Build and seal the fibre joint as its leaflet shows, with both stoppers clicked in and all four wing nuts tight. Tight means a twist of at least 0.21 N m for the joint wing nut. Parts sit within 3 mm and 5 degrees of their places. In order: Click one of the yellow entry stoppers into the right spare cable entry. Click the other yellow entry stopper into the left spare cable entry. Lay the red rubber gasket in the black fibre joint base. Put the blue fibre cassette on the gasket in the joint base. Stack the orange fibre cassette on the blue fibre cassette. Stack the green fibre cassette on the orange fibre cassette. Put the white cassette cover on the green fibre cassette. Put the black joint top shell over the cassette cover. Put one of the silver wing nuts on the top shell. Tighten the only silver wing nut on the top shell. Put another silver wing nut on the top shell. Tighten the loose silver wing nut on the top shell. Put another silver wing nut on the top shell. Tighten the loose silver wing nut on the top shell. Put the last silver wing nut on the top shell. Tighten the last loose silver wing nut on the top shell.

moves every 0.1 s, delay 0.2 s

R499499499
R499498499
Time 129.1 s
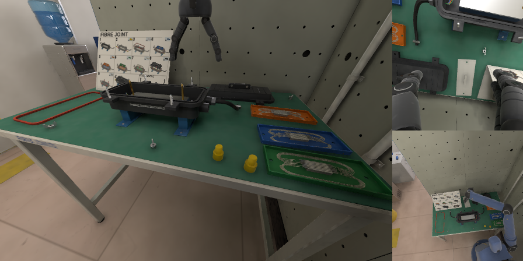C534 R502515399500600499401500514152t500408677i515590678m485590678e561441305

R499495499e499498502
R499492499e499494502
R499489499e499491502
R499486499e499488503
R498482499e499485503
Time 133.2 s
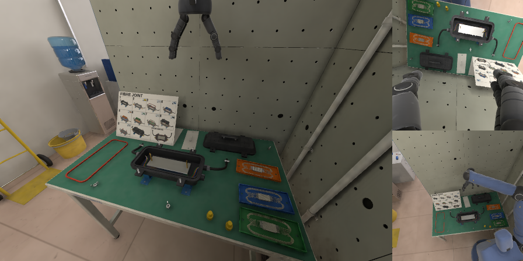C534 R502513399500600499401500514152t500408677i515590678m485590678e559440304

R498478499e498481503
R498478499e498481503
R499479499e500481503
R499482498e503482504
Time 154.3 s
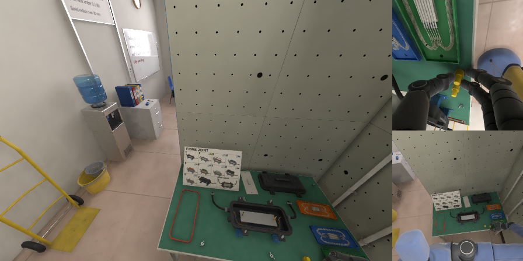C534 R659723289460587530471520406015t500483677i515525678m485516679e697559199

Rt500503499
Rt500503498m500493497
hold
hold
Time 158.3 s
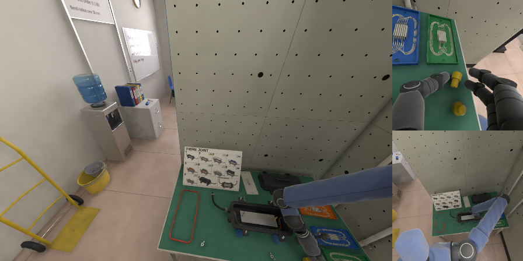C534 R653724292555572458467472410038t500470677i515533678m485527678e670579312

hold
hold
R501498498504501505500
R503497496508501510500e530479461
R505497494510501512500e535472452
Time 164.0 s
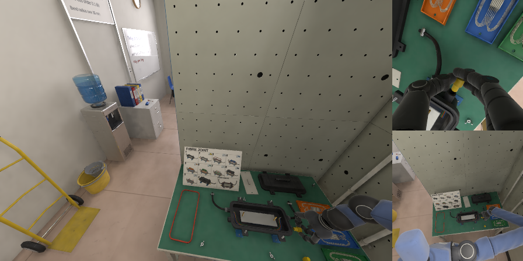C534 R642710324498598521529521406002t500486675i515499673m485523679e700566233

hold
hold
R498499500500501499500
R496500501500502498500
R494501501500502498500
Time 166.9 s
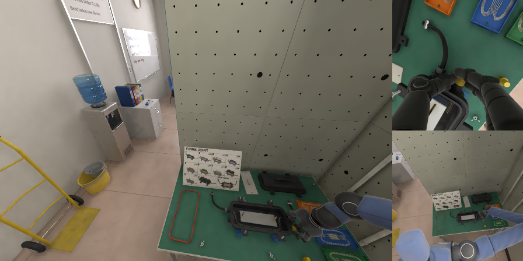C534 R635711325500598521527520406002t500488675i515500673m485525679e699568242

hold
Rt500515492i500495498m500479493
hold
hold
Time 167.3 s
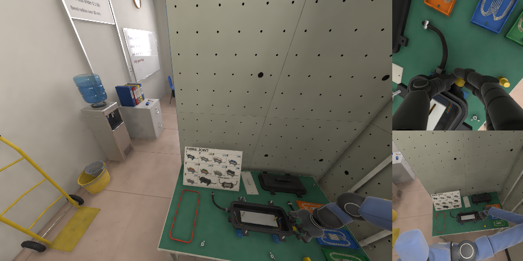C534 R636711325500598521527521406002t500487675i515500673m485524679e700568241

R499498499
hold
hold
hold
R499498499
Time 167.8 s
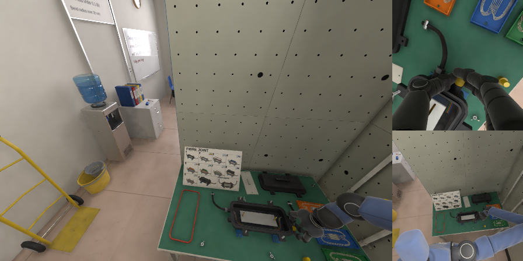C534 R635711325500598521527521406002t500487675i515499673m485524679e699568241

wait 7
Rt500513494i500497499m500484495
Rt500505498i500499500m500494499
Rt500499500i500501500m500501500
Rt500498500i500502500m500502500
Rt500497500i500504500m500503500
Rt500496499i500505500m500504499
Rt500489501i500519503m500507499
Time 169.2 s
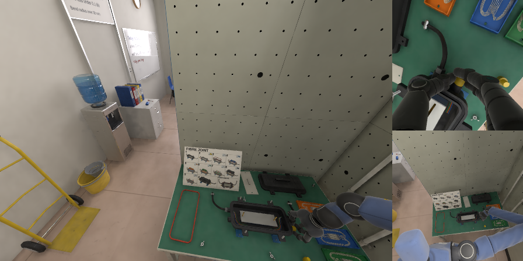C534 R635710325500598521527521406008t500484675i515502674m485527680e699568241

Rt500491501i500520504m500504499
Rt500493501i500517503m500499499
Ri500509502m500495500
Ri500505501m500495500
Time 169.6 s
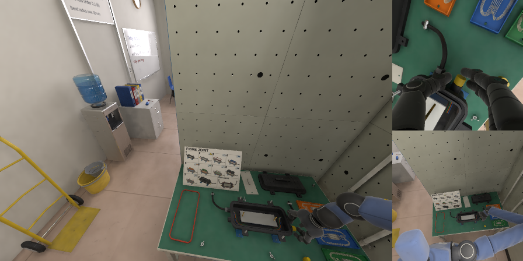C534 R635710325500598521527520406028t500475676i515520677m485531678e699568241

Rt500497501
hold
Ri500501500
Rt500497501
hold
R499498500t500496501
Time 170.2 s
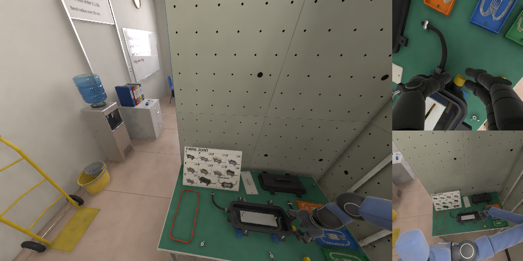C534 R635710325500598521527521406029t500474676i515525678m485526678e699568241

R505489499
R511480498499502500500
R512479493499512502500t500499500
R508484489499523504500t500501500
R504490485498530505500t500502500
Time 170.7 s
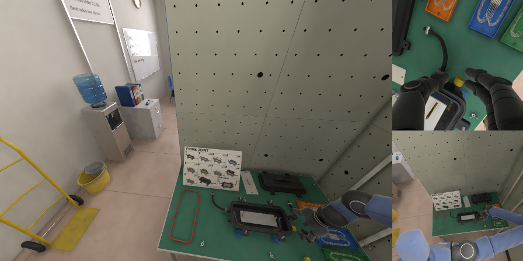C534 R639704323501598520515520403032t500471677i515525678m485526678e700566235

R501495485498533505500
R501499485498534505500
R500501485498534504500
R499501485498534504500
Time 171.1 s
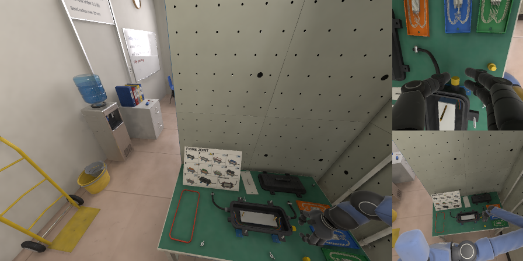C534 R641702318502598518472517406030t500473677i515525678m485526678e700566230

R498501486498534504500
R499501485498534504500
R499501485499534503500
R499502486499534503500e500498498
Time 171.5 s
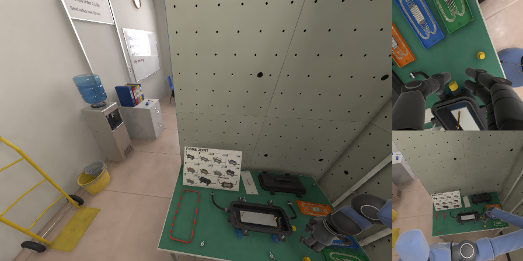C534 R641704312503599514429512431030t500473677i515525678m485526678e700566229

R499502487499533503500
R498502487499534502500
R498503485499535502500
R498502485499534502500
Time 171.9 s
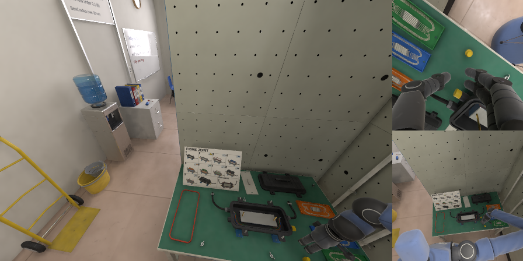C534 R641705306505599510404507474030t500473677i515525678m485526678e700566228

R499503484499534502500
R498503484500533501500
R498503484500530500500
R498503487500524500500
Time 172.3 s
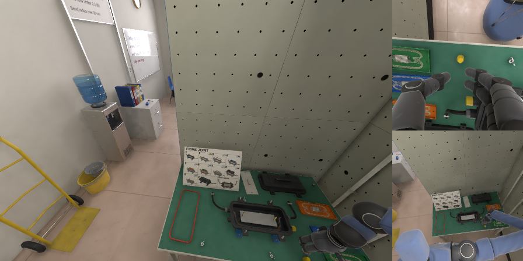C534 R641707300506600507403504524030t500473677i515525678m485526678e700566227

R499502491500517500500
R499500495500509500500
hold
hold
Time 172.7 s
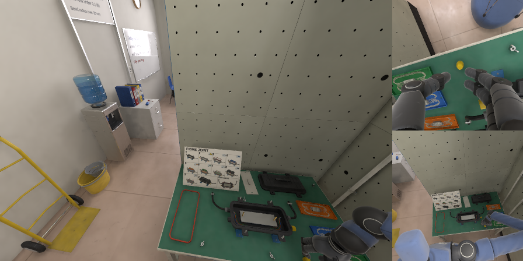C534 R641708296507600505413504549030t500473677i515525678m485526678e700567226

R499498500500500500500
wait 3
R494504496503500495500
R490510493507500490500
R487514491512499485500e499508517
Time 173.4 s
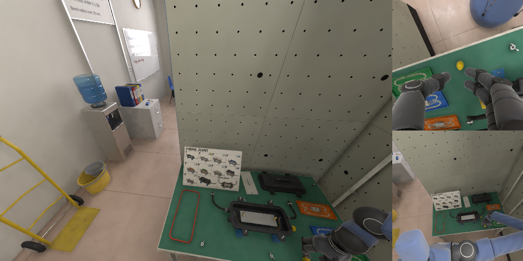C534 R640709296510599506413505550030t500473677i515525678m485526678e700567227

R486516491514499482500e498515525
R488516493514499483500e496519523
R491518495511499487500e497519513
R497517497508500490500e498518501
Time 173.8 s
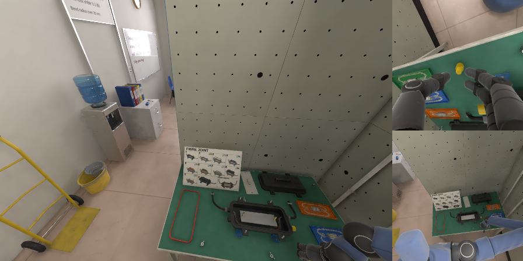C534 R636716293531592524415516551030t500473677i515525678m485526678e699574238

R501515499504500494500e499514492
R502511502e501507489
R500505503
hold
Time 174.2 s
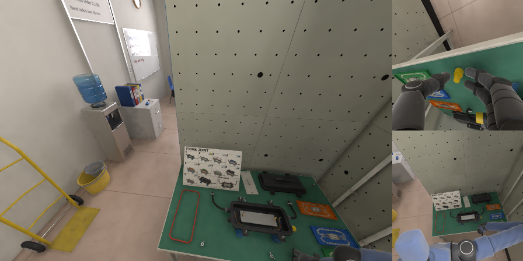C534 R637723293540587530417521552030t500473677i515525678m485526678e698581240

hold
Ri500502501
Rt500511500m500493501
hold
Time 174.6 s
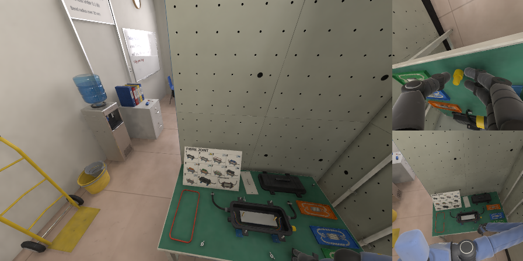C534 R637723293540587530417520552029t500473677i515524677m485526678e698580239

Rm500492500
Rm500493499
hold
hold
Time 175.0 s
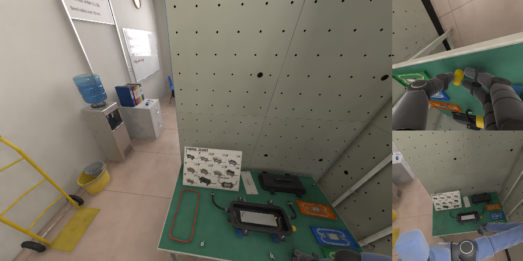C534 R637723293540587530417520552015t500483677i515524678m485518679e698580239

Rt500501499m500495499
Rt500502499m500494498
Rt500503498m500493497
Rm500493497
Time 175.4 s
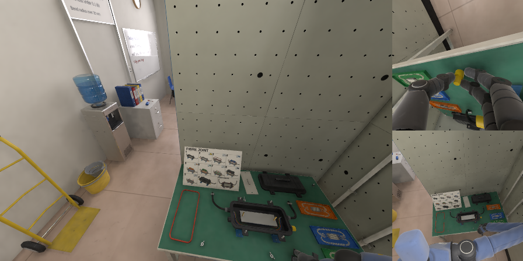C534 R637723293539587530417520552014t500483677i515524678m485515679e698580239

Rt500504498m500493497
Rt500505499
hold
R499498501500500501500
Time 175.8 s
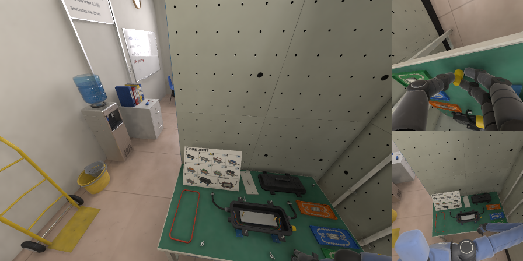C534 R637723293539587530417520552013t500483676i515524678m485514678e698580239

R500496502497500506500
R502494503492501511500t500501500m500499500
R505494504487501516500
R506494504484501520500m500499500
